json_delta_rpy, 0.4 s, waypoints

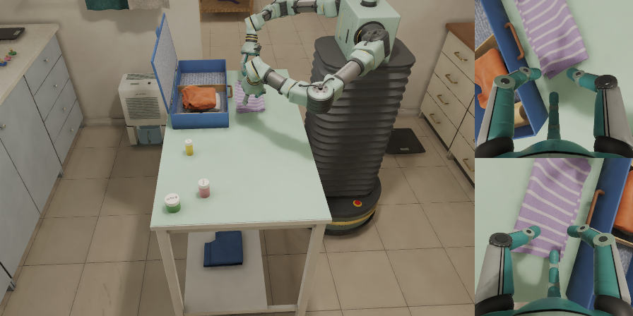R 521 -104 919, 13 52 -85, 98 -17 4, 50, tips 0 -33 147, 28 16 147, -29 17 147. L 532 147 945, 7 -53 -84, -100 -4 -6, 48, tips 0 32 147, 27 -16 147, -28 -16 147. Base. Camera 650 1597 1855, -3 -75 -66, -100 5 -1

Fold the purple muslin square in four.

{"right": {"position": {"x": -20.6, "y": -9.7, "z": -4.7}, "rotation": {"roll": -11.0, "pitch": 3.3, "yaw": -3.4}, "thumb": {"thumb_x": 0.0, "thumb_y": 0.4, "thumb_z": 0.0}, "index": {"index_x": 0.0, "index_y": 0.0, "index_z": -0.1}, "middle": {"middle_x": 0.5, "middle_y": -0.3, "middle_z": -0.1}}, "left": {"position": {"x": 0.2, "y": -19.4, "z": 13.1}, "rotation": {"roll": 7.7, "pitch": -11.3, "yaw": -23.9}, "grip": 0.33, "thumb": {"thumb_x": 0.0, "thumb_y": 0.1, "thumb_z": 0.0}, "index": {"index_x": 0.2, "index_y": 0.0, "index_z": -0.1}, "middle": {"middle_x": 0.0, "middle_y": -0.2, "middle_z": -0.1}}}
